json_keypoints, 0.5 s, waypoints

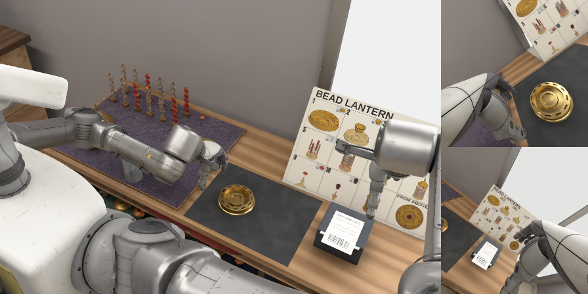R 474 -499 322, -1 0 -100, 100 0 -1, 104, tips 9 -10 133, 25 112 135, 6 113 135, -11 113 131. L 552 -76 71, 1 -1 -100, -100 -1 -1, 76, tips 11 -7 134, 26 -100 136, 7 -97 135, -11 -43 71. Base. Camera -176 -509 939, 65 37 -67, 50 -86 2
{"right": {"points": [474.8, -499.2, 441.9, 412.3, -499.0, 322.2, 536.0, -499.2, 321.6], "thumb": [8.8, -10.0, 133.1], "index": [24.8, 112.3, 134.9], "middle": [6.5, 112.7, 135.3], "ring": [-11.4, 113.1, 131.3]}, "left": {"points": [550.6, -75.5, 190.7, 503.6, -76.5, 70.3, 599.5, -75.8, 71.0], "thumb": [11.4, -6.7, 134.1], "index": [25.8, -100.3, 135.9], "middle": [6.6, -97.2, 135.5], "ring": [-11.0, -43.1, 71.5]}, "base": [0.0, 0.0, 0.000]}

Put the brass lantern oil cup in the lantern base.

{"right": {"points": [474.7, -499.4, 441.8, 412.3, -499.2, 322.2, 536.0, -499.5, 321.5], "thumb": [8.8, -9.9, 133.1], "index": [24.9, 112.2, 134.9], "middle": [6.5, 112.7, 135.4], "ring": [-11.4, 113.0, 131.4]}, "left": {"points": [540.7, 64.3, 229.0, 502.9, 59.5, 109.0, 578.2, 68.6, 108.9], "thumb": [12.3, -16.2, 133.6], "index": [25.6, -92.6, 135.9], "middle": [6.6, -89.1, 135.0], "ring": [-11.0, -43.6, 70.4]}, "base": [0.1, 0.1, 0.000]}
